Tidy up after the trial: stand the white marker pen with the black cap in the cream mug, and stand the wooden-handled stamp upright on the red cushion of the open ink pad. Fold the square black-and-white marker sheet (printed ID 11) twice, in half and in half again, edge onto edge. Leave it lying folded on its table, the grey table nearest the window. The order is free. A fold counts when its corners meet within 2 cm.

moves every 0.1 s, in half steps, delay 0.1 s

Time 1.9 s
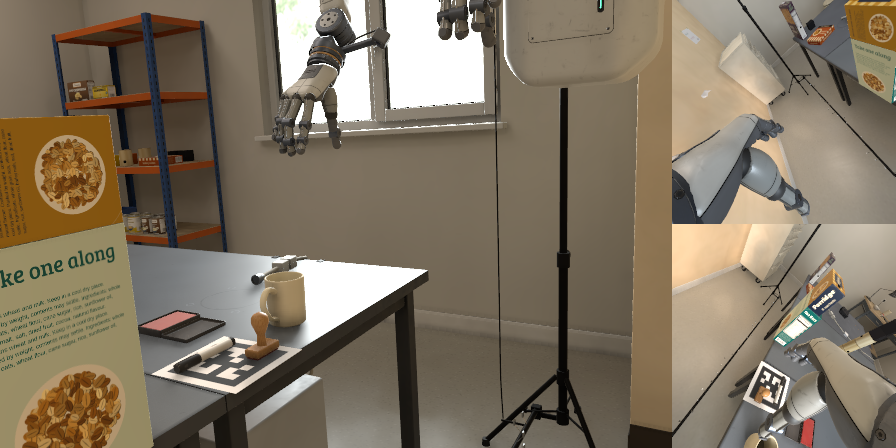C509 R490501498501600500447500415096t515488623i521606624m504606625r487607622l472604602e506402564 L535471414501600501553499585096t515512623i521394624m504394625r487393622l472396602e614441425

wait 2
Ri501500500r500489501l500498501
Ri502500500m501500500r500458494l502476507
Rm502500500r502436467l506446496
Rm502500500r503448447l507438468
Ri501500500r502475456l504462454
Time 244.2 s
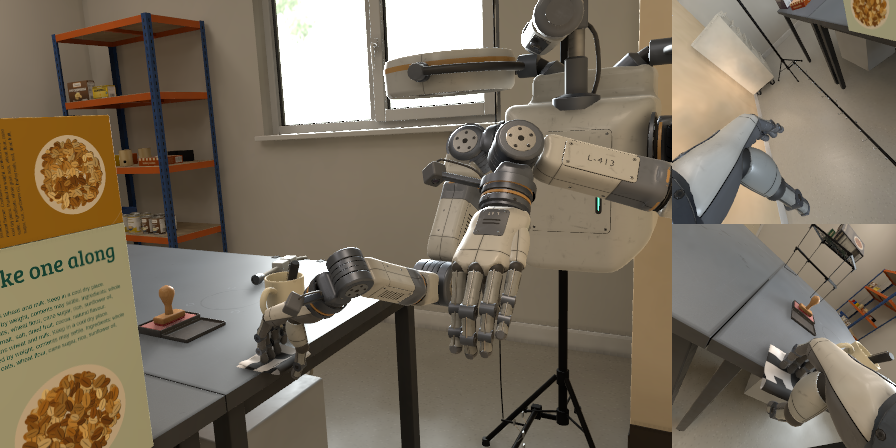C509 R468590479483598514422478559053t515513625i521582625m504581625r488581622l473583609e539567508 L535554414501600501553499585096t515512623i521394624m504394625r487393622l472396602e614523425

Ri501502500
hold
Ri501500500
Rm500500501
Ri500499500
Rt500502500i500497501m500498501r500499500l500499500
R498502501495500494500t500504500i499498500m500499500r500496500l500496500
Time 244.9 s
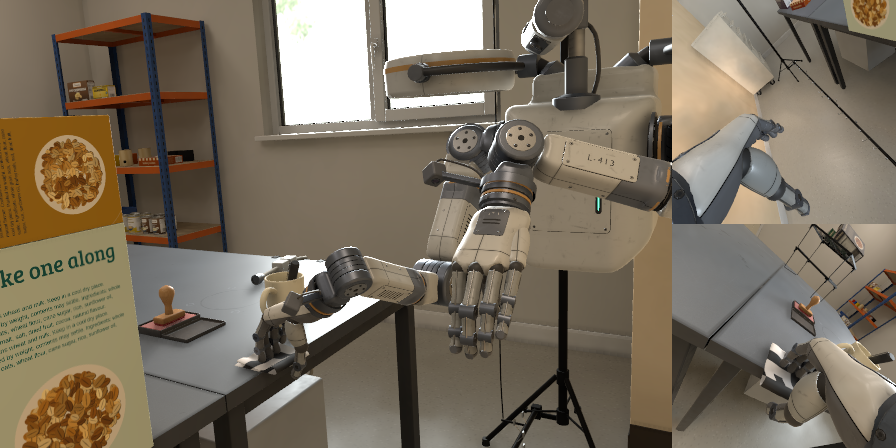C509 R468589479483598514422478559054t515513625i522582625m504582625r488581622l473583609e539567508 L535554414501600501553499585096t515512623i521394624m504394625r487393622l472396602e614523425

R496500502492500489500t500502500i499498500m500498500r500498500l500498500
R495502503t500503500r500496500l500496500
Ri500498500m500498500l500498500
R497504504t500501500i500499500m500500501r500497500l500497500
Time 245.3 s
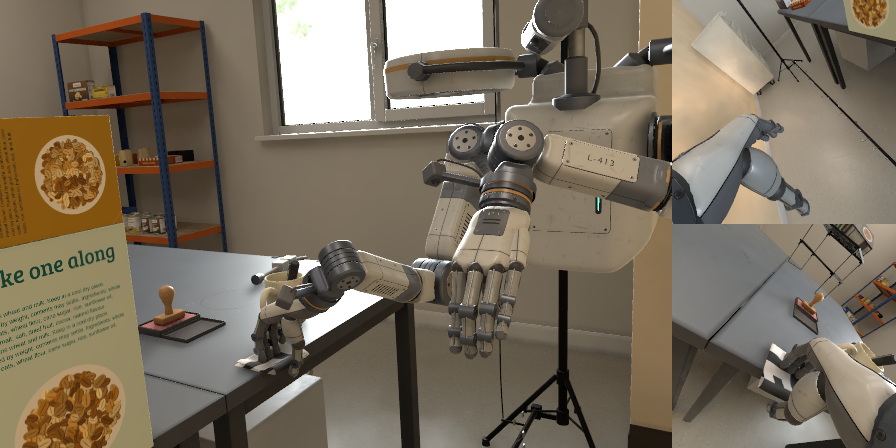C509 R468589479488599511421484559049t515516625i521580625m504580625r488577622l472579609e538567507 L535554414501600501553499585096t515512623i521394624m504394625r487393622l472396602e614523425

R497504504t500505499i500497500m500499500r500498500l500498500
Rt500501500i500499500m500501501
R498504501t500505499i500497500m500499500r500498500l500499500
Rt499500500i500499500m500501501
Rt500505500i500497500m500499501l500499500
Rt500509499i500495499m500498500
Rt501512498i500493499m500497500
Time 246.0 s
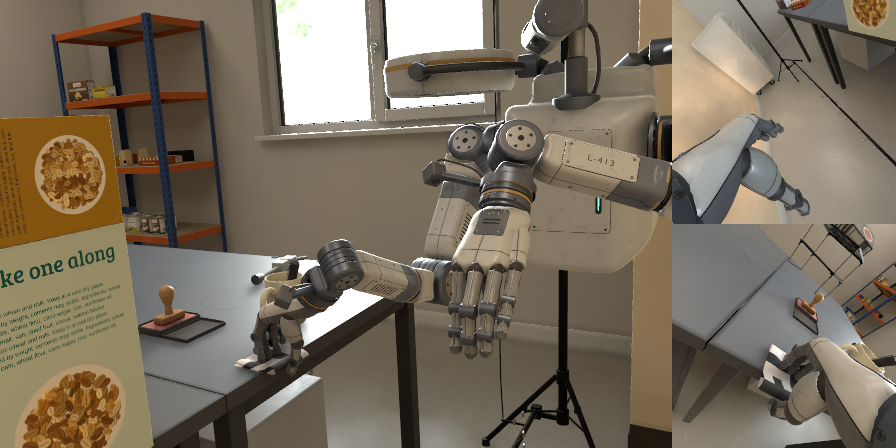C509 R467589480488599511421484559045t515518624i521579625m504579625r488574622l472576609e537567507 L535554414501600501553499585096t515512623i521394624m504394625r487393622l472396602e614523425

Rt501512498r500499500l500499500
Rt500506499m500496500r500498500l500498500
Rt500502500i500497500r500497500l500497500
Rt500499500
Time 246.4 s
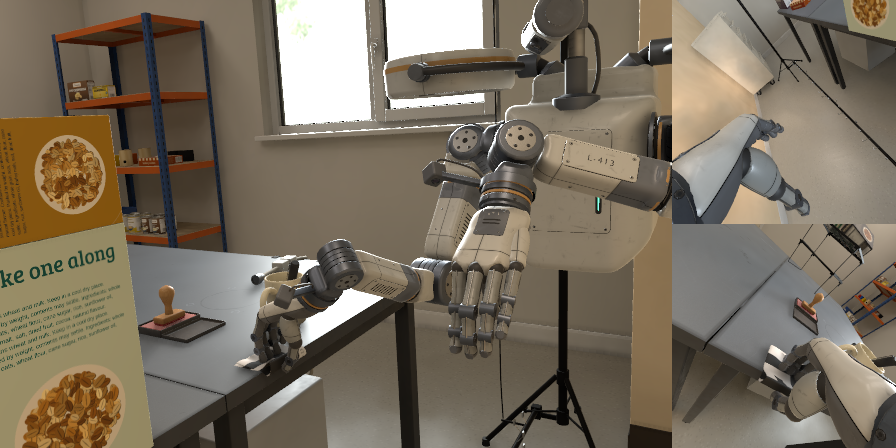C509 R467589480487599511421484559034t516526623i521575625m504577625r488571622l472573609e537567507 L535554414501600501553499585096t515512623i521394624m504394625r487393622l472396602e614523425

Ri500498500
Rt500498500i500499500r499500500l500501500
Rt499495501i500501500m501500500r500504500l500504500
R504504498498500496500t499491501i500504500m500502500r500508500l500508500
R505504497495500496500
R504502498494500492500t500489500i500508500m500505500r500508500l501506500
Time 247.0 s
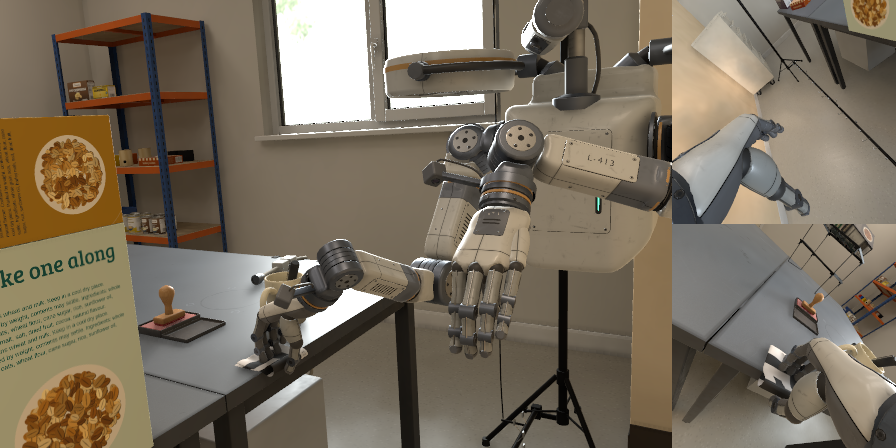C509 R467589479488599510421485559044t515518624i521577625m504579625r488576622l472579609e538566507 L535554414501600501553499585096t515512623i521394624m504394625r487393622l472396602e614523425

R504500498491500487500t500493500i500507500m501504500l500505500
R500498500486498482500t500496500i500507501m501504501
R496498505485496481500l500502500
R496500505490498485500i500503500
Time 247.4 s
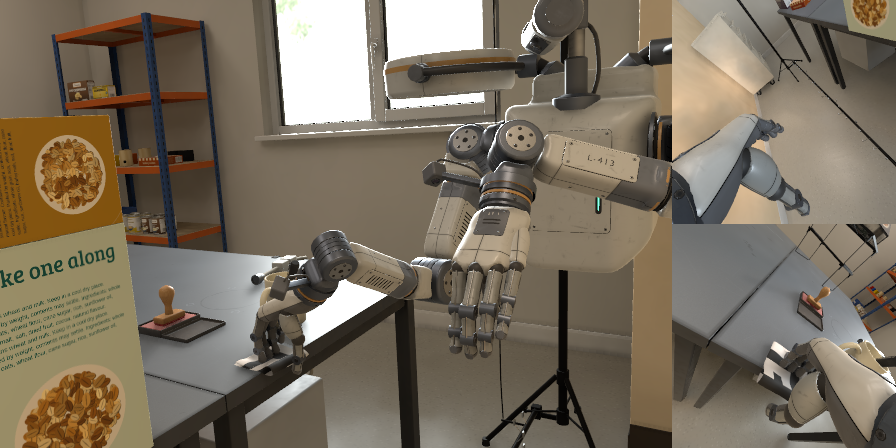C509 R468588479498600503419497559058t515511624i521584626m504584625r488582622l472585609e536565506 L535554414501600501553499585096t515512623i521394624m504394625r487393622l472396602e614523425

R497502504494500492500m500500501
R499504503497500495500
Ri500501500m500500501
R500506500m500500501
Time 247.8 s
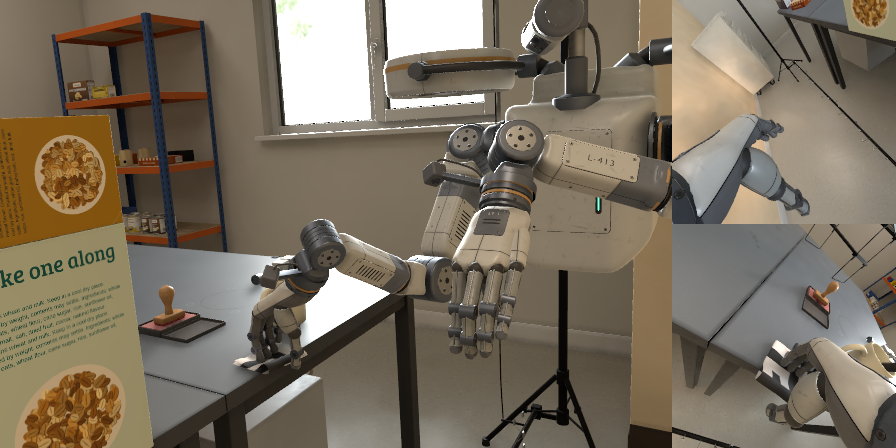C509 R468587480503600499419503559058t515511624i521585625m504583625r488582622l472585609e535565506 L535554414501600501553499585096t515512623i521394624m504394625r487393622l472396602e614523425

Ri500499500
R500506500i500499500
R490506507i500498500
R477506517499498498500
R465506523i500499500
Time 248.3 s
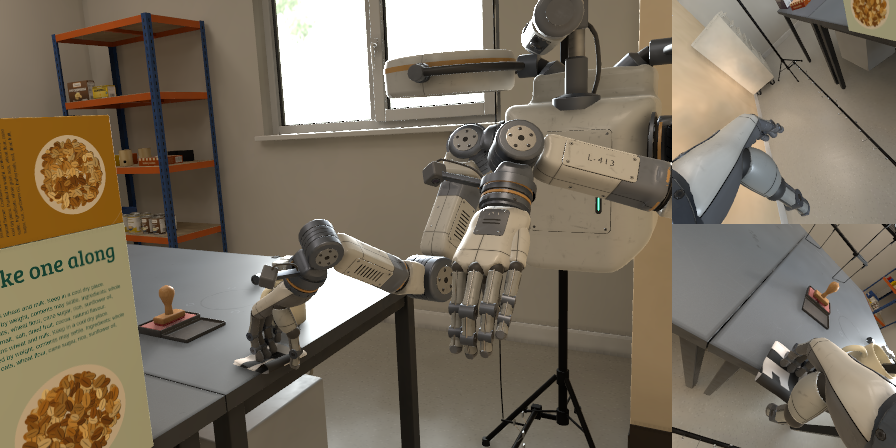C509 R466587481503600499419503559056t515511624i521583625m504581625r488582622l472585609e533564507 L535554414501600501553499585096t515512623i521394624m504394625r487393622l472396602e614523425

R460504528499498498500e474496518
R460504528499496498500e473494521
R460504528m499503500
R463504524497498499500
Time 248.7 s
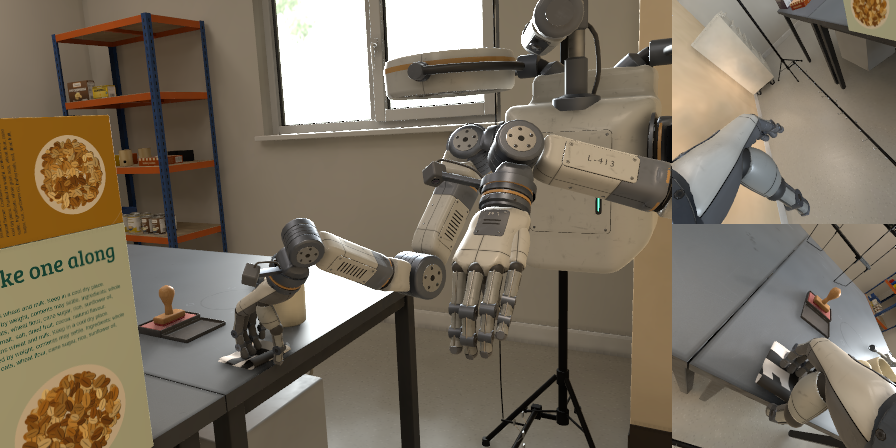C509 R458587486503600500418503557055t515511624i521582625m504581625r488582622l472585609e528562510 L535553414501600501553499585096t515512623i521394624m504394625r487393622l472396602e614523425

R468504521
R478504514499498498500m500503501
hold
hold
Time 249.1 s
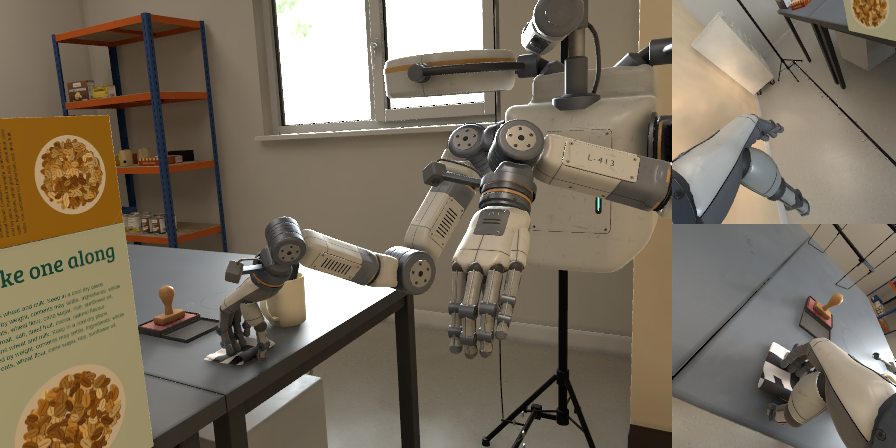C509 R452587490503600499417503556056t515511624i521582625m503582625r488582622l472585609e525561511 L535554414501600501553499585096t515512623i521394624m504394625r487393622l472396602e614523425

hold
R500494500501500502500
R502482499502500504500m501502501
R507472496503500505500m501500500
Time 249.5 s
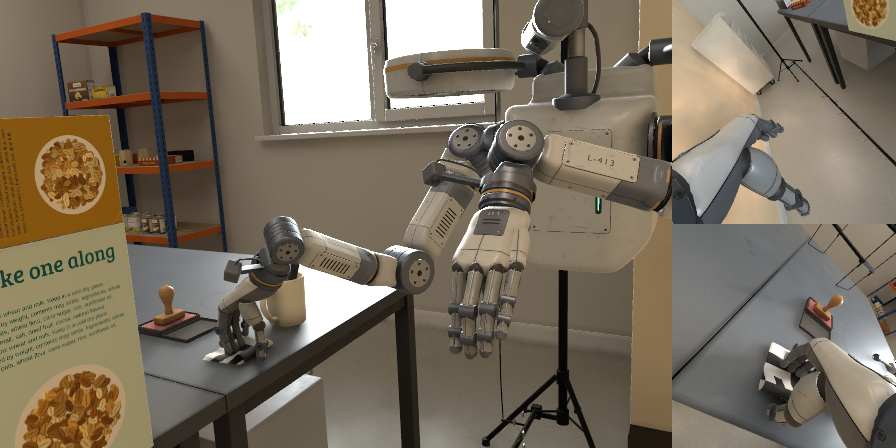C509 R452586490502600500417502556057t515511624i521582625m504584626r488582622l472585609e525561511 L535554414501600501553499585096t515512623i521394624m504394625r487393622l472396602e614523425

R512468493504500507500m500498499
R527466488509500513500
R542466480514500518500
R539470480513500516500
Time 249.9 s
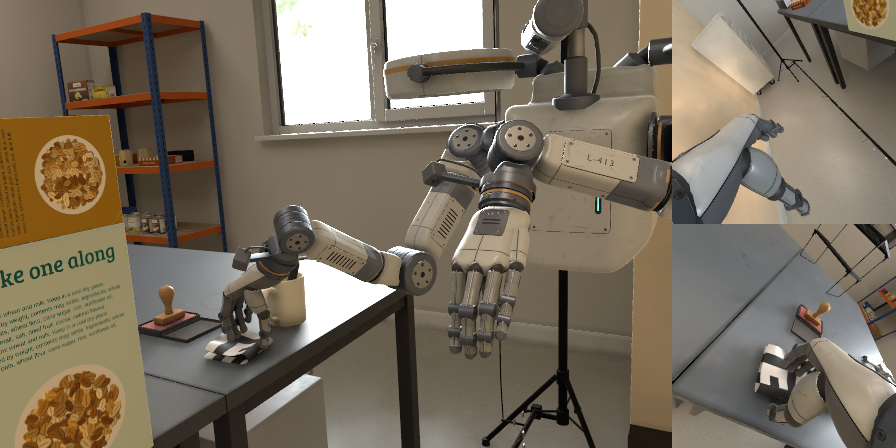C509 R456579488494600505417492556056t515511624i521582625m504583625r488582622l472585609e528563510 L535554414501600501553499585096t515512623i521394624m504394625r487393622l472396602e614523425

R530478484509500513500
R517490493
R505498497
hold
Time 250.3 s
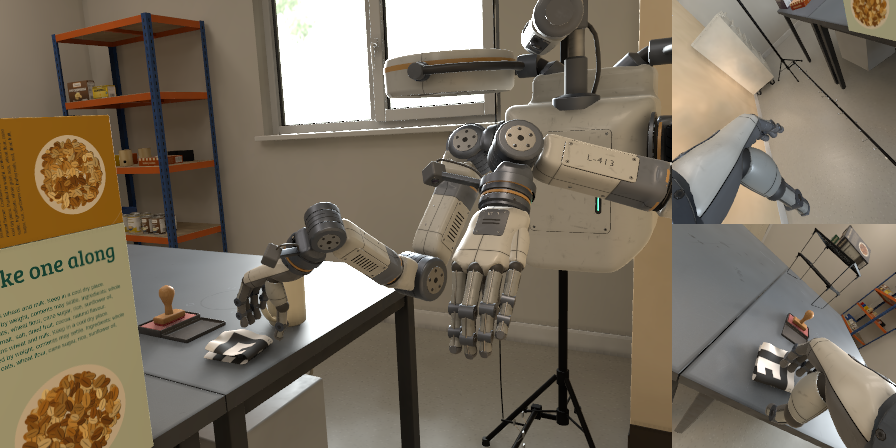C509 R461575486486598510418483555056t515511624i521582625m504583625r488582622l472585609e531564510 L535554414501600501553499585096t515512623i521394624m504394625r487393622l472396602e614523425

hold
R520498494505500504500
R539496488507500510500
R557494484509500513500
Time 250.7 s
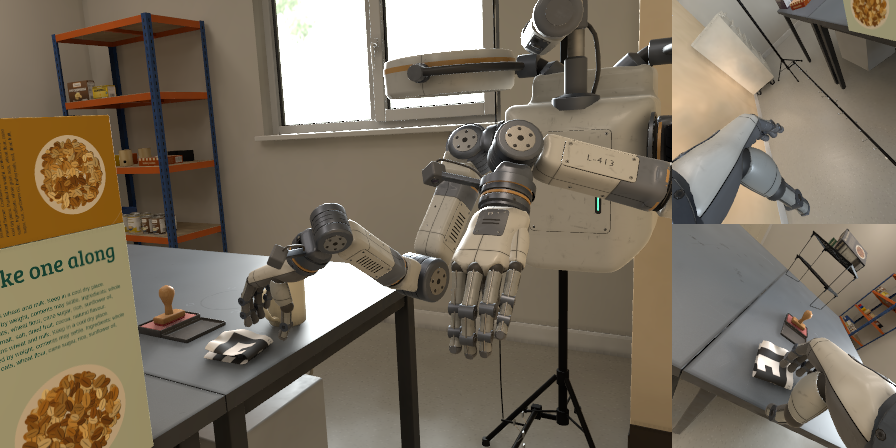C509 R465575484483598513419478555056t515511624i521582625m504582625r488582622l472585609e533566510 L535554414501600501553499585096t515512623i521394624m504394625r487393622l472396602e614523425

R569492482510500515500
R575492479511500517500
R570494479511500517500
R555496485509500513500
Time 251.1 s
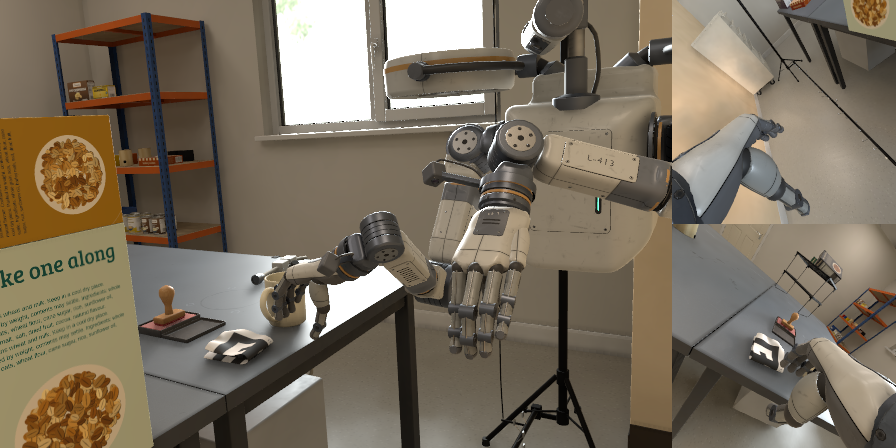C509 R480573480470593520423464552056t515511624i521582625m504582625r488582622l472585609e542570510 L535554414501600501553499585096t515512623i521394624m504394625r487393622l472396602e614523425

R540496490506500508500
R520498494
R505500497
hold
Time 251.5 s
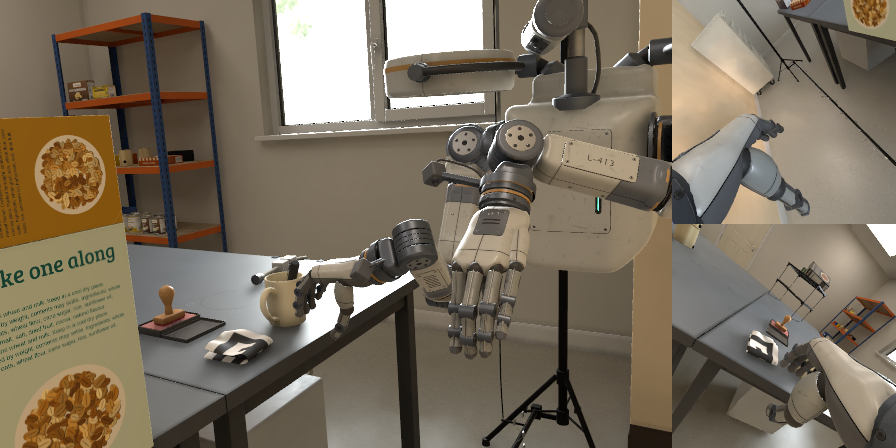C509 R485572479467591523424460551056t515511624i521582625m504582625r488582622l472585609e545570510 L535554414501600501553499585096t515512623i521394624m504394625r487393622l472396602e614523425

hold
R487500509497496495500
R470502520496490488500
R455504530492484481500
R447502537489482479500
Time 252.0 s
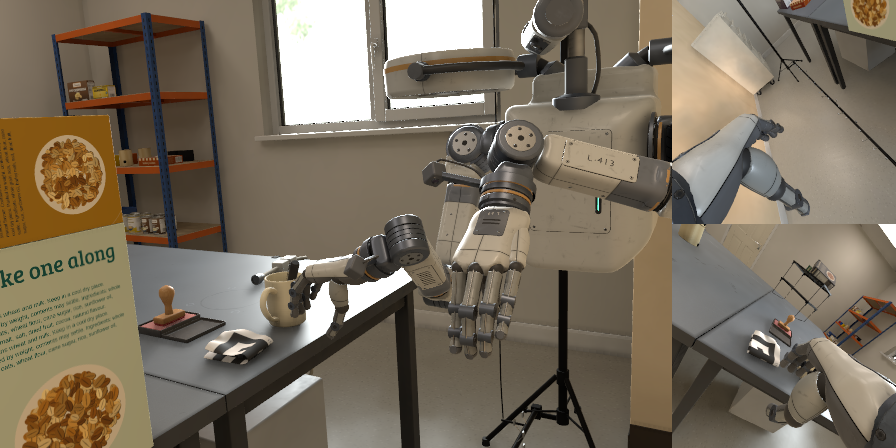C509 R481572482472594520419466548056t515511624i521582625m504582625r488582622l472585609e542571513 L535554414501600501553499585096t515512623i521394624m504394625r487393622l472396602e614523425

R444502539488480477500
R442504540488480477500
R440504541488480477500
R440504541489480479500
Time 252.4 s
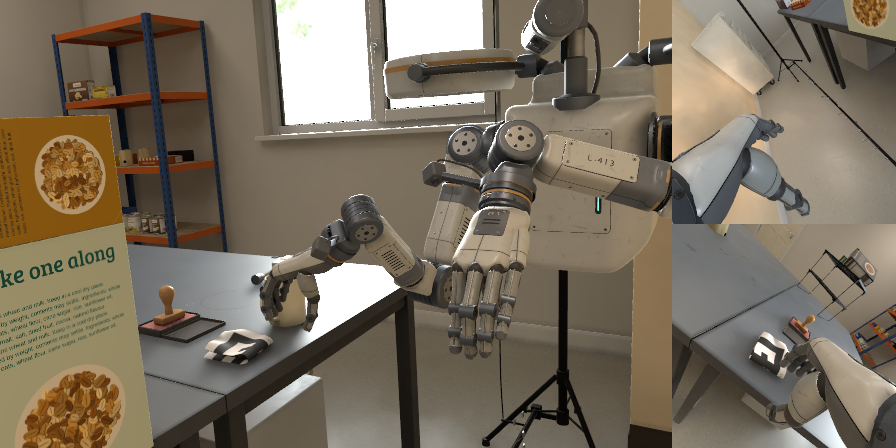C509 R469574490487599507408485537056t515511624i521582625m504582625r488582622l472585609e535569517 L535554414501600501553499585096t515512623i521394624m504394625r487393622l472396602e614523425

R446512535492482481500
R453520531494486485500
R462522527496488488500
R471520522497490490500
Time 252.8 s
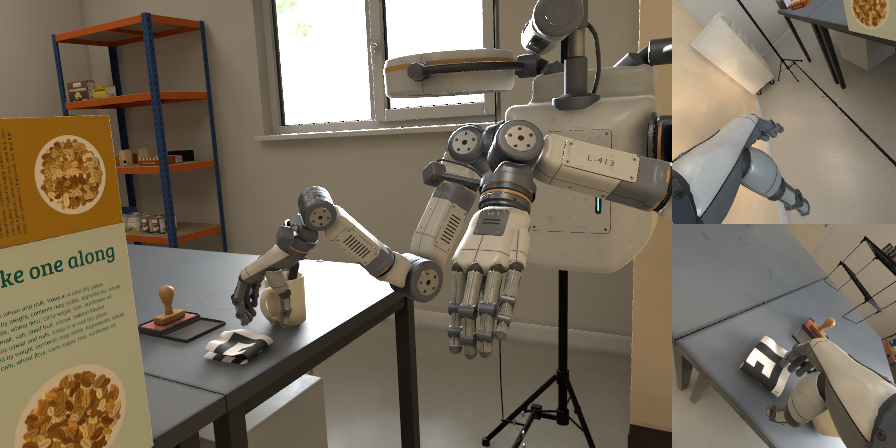C509 R458577497501600501403501526056t515511624i521582625m504582625r488582622l472585609e528567520 L535554414501600501553499585096t515512623i521394624m504394625r487393622l472396602e614523425

R484512513
hold
R500500500
hold
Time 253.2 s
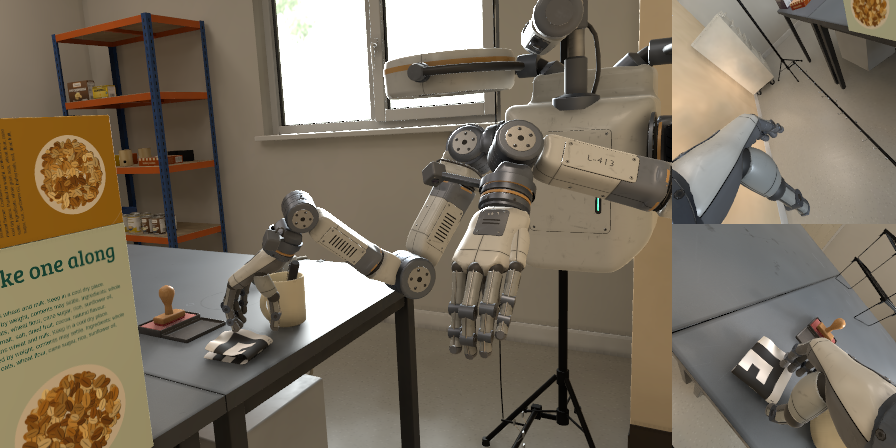C509 R455579499504600500403504523056t515511624i521582625m504582625r488582622l472585609e527566521 L535554414501600501553499585096t515512623i521394624m504394625r487393622l472396602e614523425

R500502500
R500512500
R500522500
R500528500
R500528500
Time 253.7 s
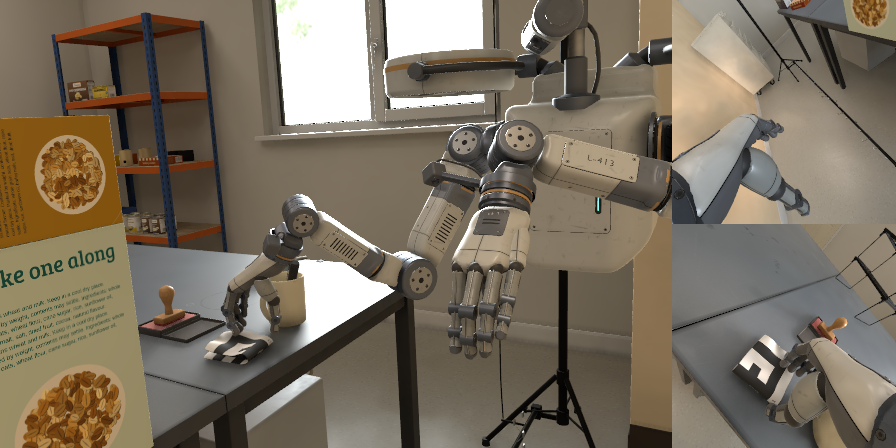C509 R455582499504600500403504523056t515511624i521582625m504582625r488582622l472585609e529567522 L535554414501600501553499585096t515512623i521394624m504394625r487393622l472396602e614523425

R502528499
R500524500
R500514500
R500506500
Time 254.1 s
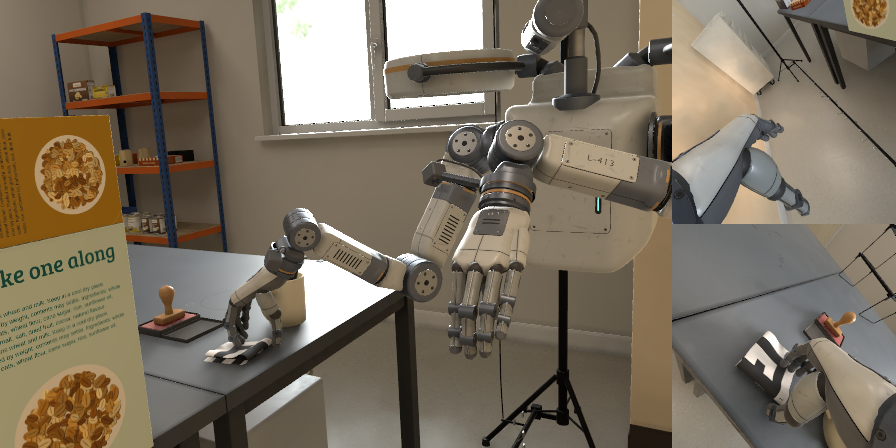C509 R455587499504600500403503523056t515511624i521582625m504582625r488582622l472585609e531569523 L535554414501600501553499585096t515512623i521394624m504394625r487393622l472396602e614523425

hold
hold
R506504495499504498500
R511504487499508498500
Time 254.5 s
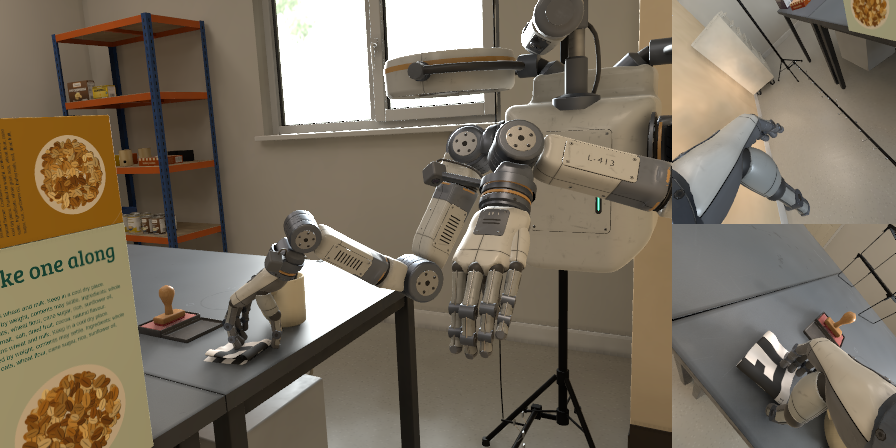C509 R456587499503600500403503524056t515511624i521582625m504582625r488582622l472585609e531569523 L535554414501600501553499585096t515512623i521394624m504394625r487393622l472396602e614523425

R519504481501514497500m501500501
R525504475501518497500
R526504473499520498500
R528504472499520498500
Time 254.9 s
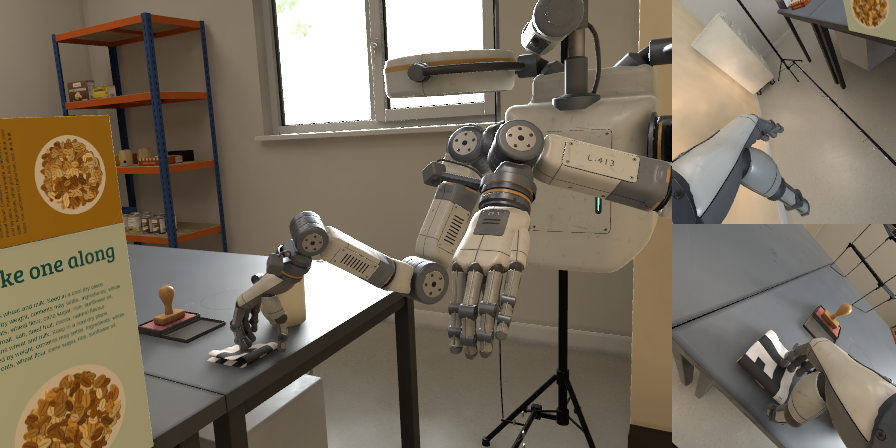C509 R460587494503600499407503536057t515511624i521583625m504582625r488582622l472585609e533569518 L535554414501600501553499585096t515512623i521394624m504394625r487393622l472396602e614523425

R528506472501520497500
R528506472502520499500e509498479
R529506473502516504500
R528508476504512507500
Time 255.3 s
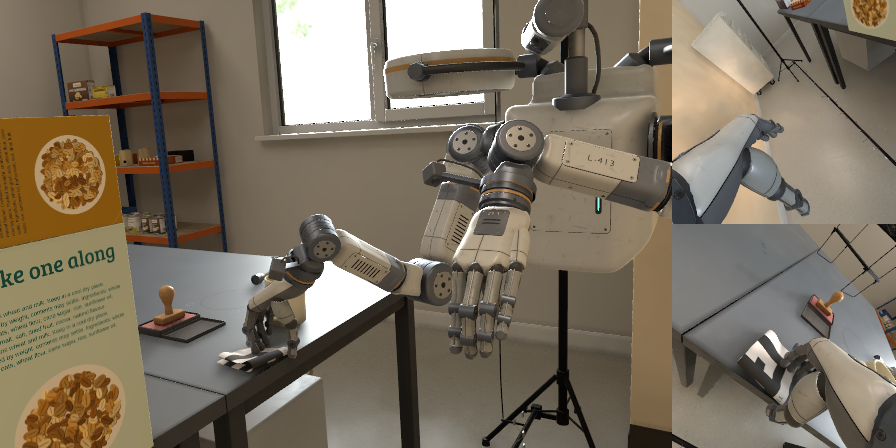C509 R466587488501600500412500548056t515511624i521583625m505583625r488582622l472585609e536569513 L535554414501600501553499585096t515512623i521394624m504394625r487393622l472396602e614523425

R529510478506508511500m499500500
R527510479508506511500
R523510483507504510500
R517508489506502508500
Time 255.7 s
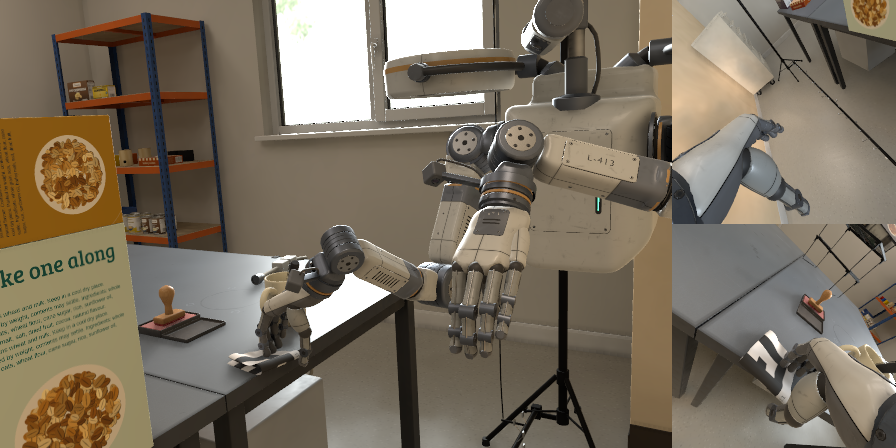C509 R471588484492599506415490552057t515511624i521583625m504583625r488582622l472585609e541570512 L535554414501600501553499585096t515512623i521394624m504394625r487393622l472396602e614523425

R511506494502502504500
Rm500498500
R502504499
hold
Rm500499500r500497500l500496500
R500506500501500502500t501505500i500497500r500495500l500494500
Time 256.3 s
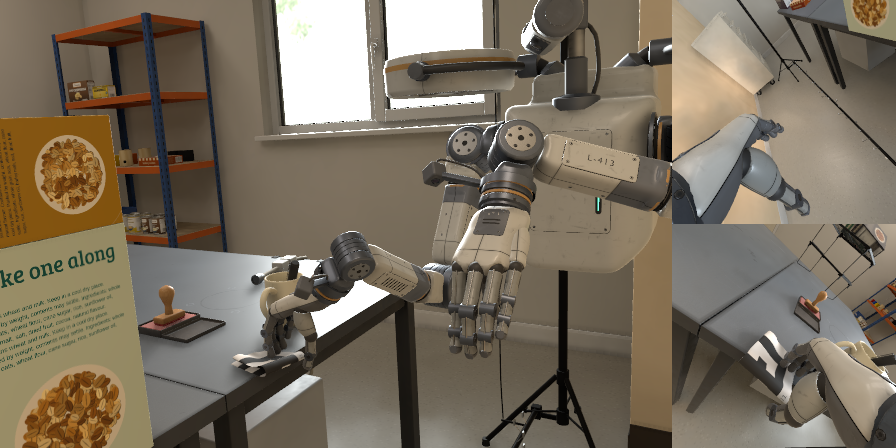C509 R472589484489599507416487553057t515511624i521583625m504583625r488582622l472584609e543571512 L535554414501600501553499585096t515512623i521394624m504394625r487393622l472396602e614523425

R498506501504500503500i500495500m500495500r500496500l500497500
R496506502503500501500t500504500l500499500
R495504503t500504500i500495500m500495500r500498500l500498500
R496504505i500496500m500496500
